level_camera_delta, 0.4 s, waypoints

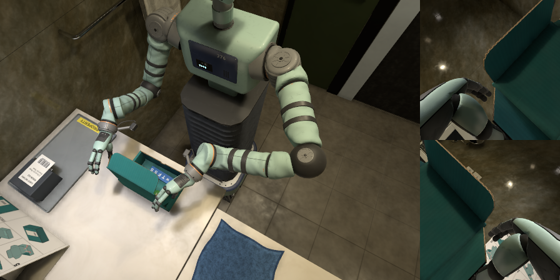R -386 762 334, -14 77 -63, -17 -64 -75, 72, tips 16 -3 104, 18 82 105, 4 82 106. L -160 764 209, -45 77 -45, 54 64 54, 72, tips 16 3 105, 18 -82 105, 4 -81 105. Base. Camera 1757, -2 87 49, 100 2 0

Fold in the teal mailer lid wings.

R506500500499498497499t501502501i500499500m500500500 L496500504502503502499t500499501i500500500m500500500 B500500500
